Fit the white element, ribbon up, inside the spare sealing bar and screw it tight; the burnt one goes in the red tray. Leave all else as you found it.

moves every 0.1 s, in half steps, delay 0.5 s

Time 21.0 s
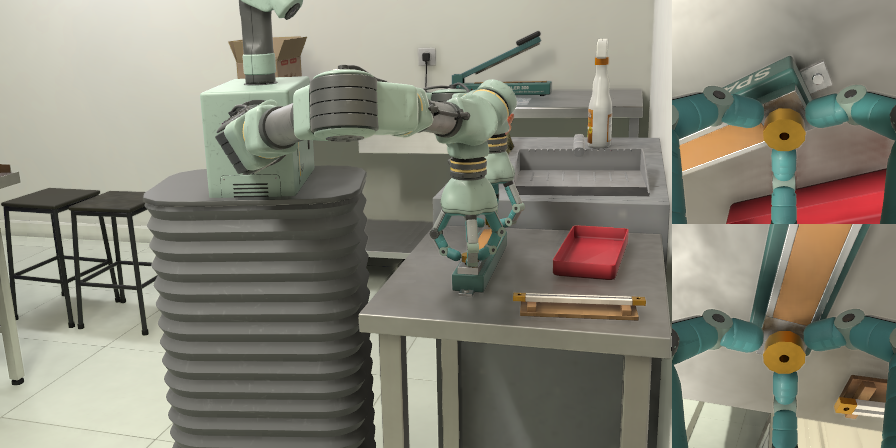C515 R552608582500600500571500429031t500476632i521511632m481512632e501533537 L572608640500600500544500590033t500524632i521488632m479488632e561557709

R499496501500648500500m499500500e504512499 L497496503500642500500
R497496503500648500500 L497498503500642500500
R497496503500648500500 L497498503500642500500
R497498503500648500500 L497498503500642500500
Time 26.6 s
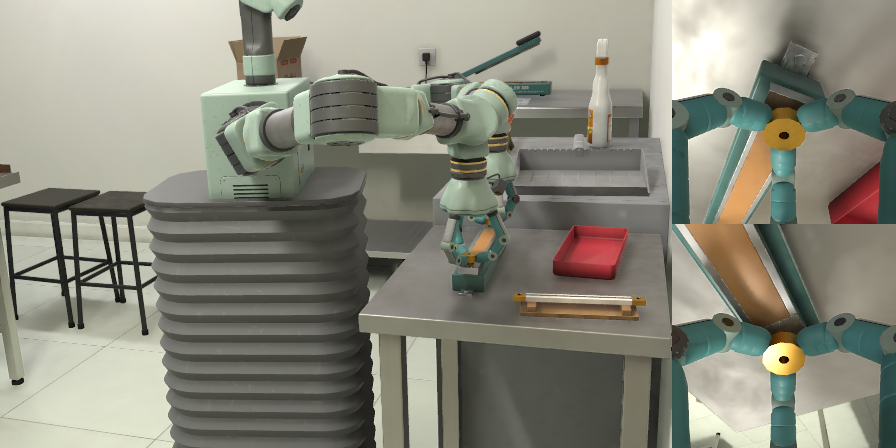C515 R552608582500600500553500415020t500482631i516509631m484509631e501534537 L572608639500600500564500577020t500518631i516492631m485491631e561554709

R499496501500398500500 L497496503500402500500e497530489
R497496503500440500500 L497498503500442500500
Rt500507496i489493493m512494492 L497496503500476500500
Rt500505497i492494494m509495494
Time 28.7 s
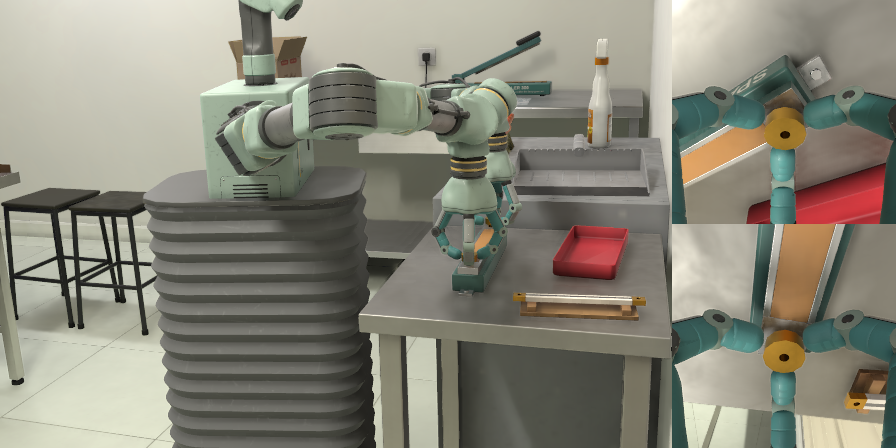C515 R552608582500600500563500423030t500476632i520511632m480511631e501533537 L572608639500600500556500583030t500523632i520489632m480488632e561555709

R499496501499646499500 L497498503500642500500
R497498503500646500500 L497496503500644500500
R497498503500648500500 L499496501500644500500
R497498503500648500500e506516500 L499496501500644500500
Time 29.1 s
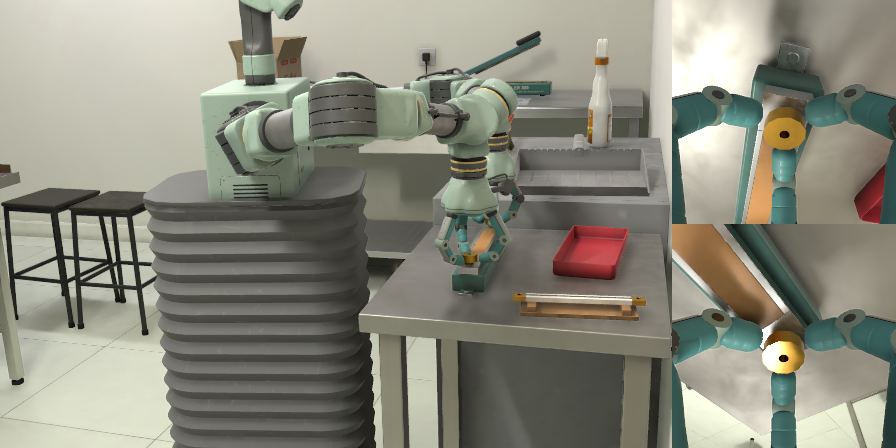C515 R552608582499600500478500402032t500476632i521512632m479512633e501536536 L572608640500600500599500511032t500524633i521488633m479488632e561550709

R499496501500648500500 L499498501500642500500
R499496501500648500500 L497498503500642500500
R497498503500648500500 L497498503499642501500
R497498503500648500500 L497498503499642501500e497488497
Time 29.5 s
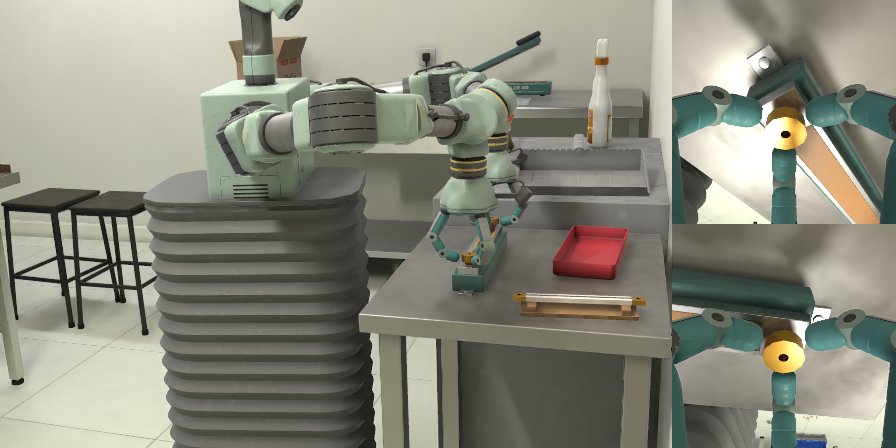C515 R552608582500600501415500448032t500476632i521512632m479512633e501538535 L572608640500600500578500437032t500524633i521488633m479488632e561545709

R497498503500646500500 L497496503500644500500
R499496501499646501500e506512500 L497496503499644499500
R499496501500648500500 L497496503500644500500
R499496501500648500500 L497498503500642500500
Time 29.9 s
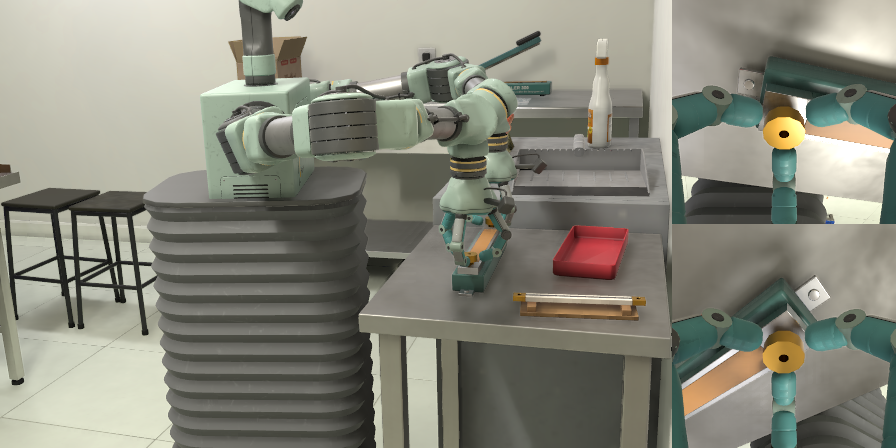C515 R552608582500600501401500516032t500476632i521512632m479512633e501541535 L572608640500600501521501402032t500524633i521488633m479488632e560541709

R497498503500648500500 L499498501500642500500
R497498503500648500500 L499498501500642500500
R497498503500648500500e508518503 L497498503500642500500
R497496503500648500500 L497496503500644500500
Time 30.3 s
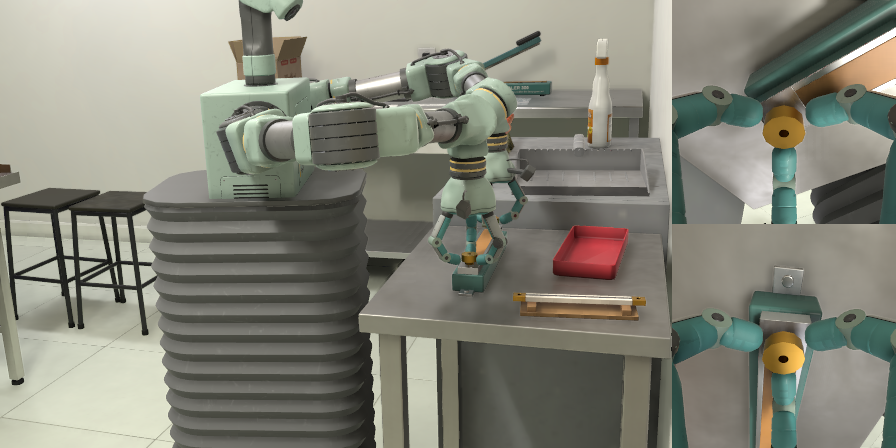C515 R552607582500600500452500587032t500476632i521512632m479512633e501543534 L572608640500600500438500422032t500524633i521488633m479488632e559538708

R500496503500646500500 L497496503500644500500e499498496
R497496503500640500500 L497498503500636500500
R499498501500602500500 L497498503500600500500
R497498503500560500500
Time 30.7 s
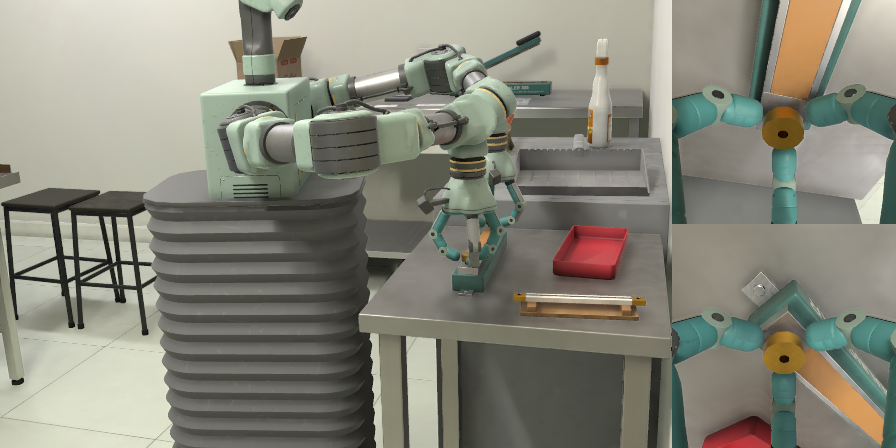C515 R552608582500600500520500598032t500476632i521512632m479512633e501546534 L572608639500600500402500478032t500524633i521488633m479488632e559536708

hold
hold
hold
R499496501
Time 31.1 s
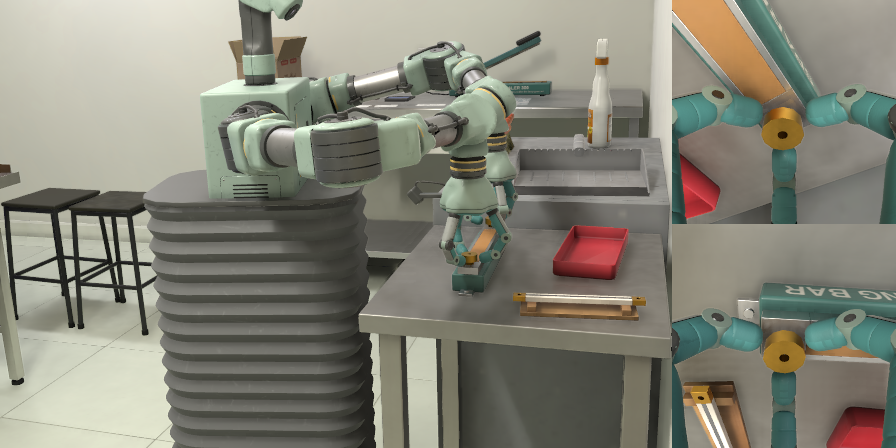C515 R552608582500600500584500555032t500476632i521512632m479512633e501549534 L572608640500600500415500552032t500524633i521488633m479488632e558535708

Rt500504500i496498500m504498500 L499498501t500495500i496502500m503502500
R499496501500496500500t500505500 L499498501500498500500i496503500m504502500
R497496503500488500500i496498500m505497500 L499498501500490500500t500495500i496503500m504502500
R497498503500466500500t500503500i496498500m504497500e503490503 L497498503500466500500t500496500i496503500m504502500
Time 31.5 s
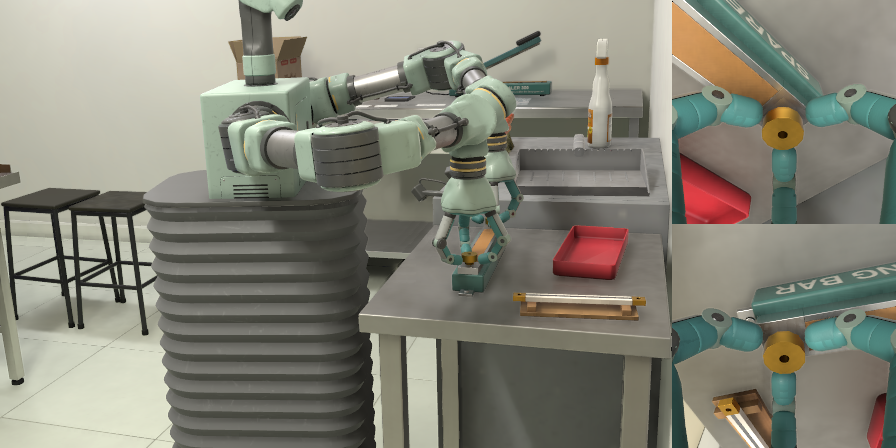C515 R552608582500600500587500549032t500476632i521512632m479512633e501550534 L572608640500600500418500557032t500524633i521488633m479488632e558534708

R497498503500438500500t500498500i499500499m501500499 L497498503500438500500t500501500i499500500m501500500
R497498503500406500500t500503498i494496496m506497496 L497498503500406500500t500497497i493503496m506504496
R497498503500380500500t500507495i489493492m512494491 L497498503500382500500t500493494i488506491m511507491
R499496501500364500500t500511494i485491489m516491488 L497498503500368500500t500489493i484509488m515510489
R497496503500356500500m515492489 L497496503499362499500i485508489m514509490
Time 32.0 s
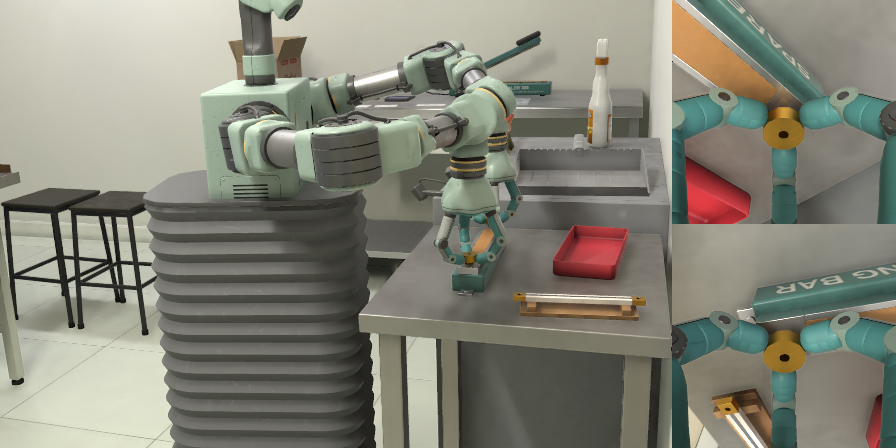C515 R552608582500600500584500554024t500480632i517510633m483510633e501549534 L572608639500600500415500553023t500519633i517491633m482490633e558535708

R497494503500354500500t500509495e503480503 L497494503499358499500t500491495
R497494503499354499500 L497494503499358499500m513508491
R497494503499352499500 L497496503500356500500
R497496503500352500500 L497496503500356500500
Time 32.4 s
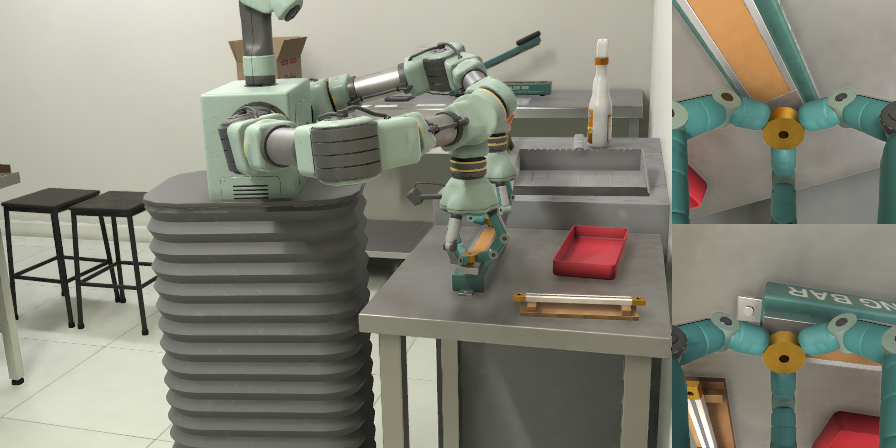C515 R552608582500600500541500591021t500482631i516509631m484509631e501547534 L572608639500600501400500499020t500518631i516491632m484491631e559536708

R499496501500352500500 L497496503500356500500e504526499
R499496501500352500500e503480506 L497496503499358499500
R499496501500352500500 L497496503500358500500
R497494503500352500500 L497496503500358500500
